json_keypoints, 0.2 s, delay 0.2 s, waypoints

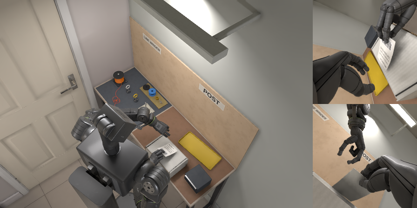R 350 -48 132, 92 -24 -30, 31 -2 95, 0, tips 13 38 103, 21 45 105, 5 45 105, -9 36 47, -18 35 43. L 446 2 178, 41 -13 -90, 14 99 -8, 30, tips 13 -18 104, 20 -60 105, 5 -60 105, -8 -34 56, -18 -33 50. Base. Camera -267 -473 1644, 47 35 -81, 59 -81 -1
{"right": {"points": [238.7, -20.1, 168.2, 346.5, -48.1, 122.3, 352.6, -48.5, 141.4], "thumb": [12.8, 37.7, 103.0], "index": [20.6, 45.1, 105.2], "middle": [4.6, 45.3, 104.7], "ring": [-8.8, 35.6, 47.2], "little": [-18.4, 35.1, 42.7]}, "left": {"points": [397.1, 17.9, 286.1, 449.7, 26.9, 175.9, 442.7, -22.2, 179.7], "thumb": [12.6, -18.0, 104.3], "index": [19.9, -60.4, 105.3], "middle": [5.4, -60.2, 105.1], "ring": [-8.4, -33.6, 55.8], "little": [-18.1, -33.0, 50.0]}, "base": [0.0, 0.0, 0.000]}

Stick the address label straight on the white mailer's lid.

{"right": {"points": [230.3, -17.7, 149.0, 337.9, -45.7, 102.8, 344.1, -46.1, 121.8], "thumb": [13.2, 40.1, 102.1], "index": [20.1, 44.1, 104.7], "middle": [4.1, 43.1, 103.5], "ring": [-8.5, 35.5, 47.0], "little": [-18.1, 35.1, 42.6]}, "left": {"points": [382.2, -28.1, 273.7, 424.3, -15.6, 159.2, 417.5, -65.3, 162.4], "thumb": [12.7, -17.5, 105.0], "index": [19.9, -60.5, 105.2], "middle": [5.4, -60.4, 105.2], "ring": [-8.5, -34.4, 55.3], "little": [-17.7, -32.2, 50.0]}, "base": [-0.1, 0.0, 0.000]}
